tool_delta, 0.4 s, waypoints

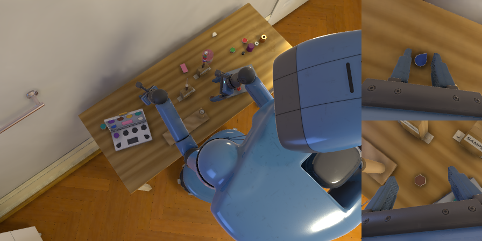R 181 1215 513, -49 87 6, 12 0 99, 94. L -182 1279 515, -42 82 39, 68 0 73, 38. Base. Camera 2089, 1 96 28, 100 -1 0

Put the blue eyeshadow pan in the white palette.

R500500500 L500500508500500499500 B500500500
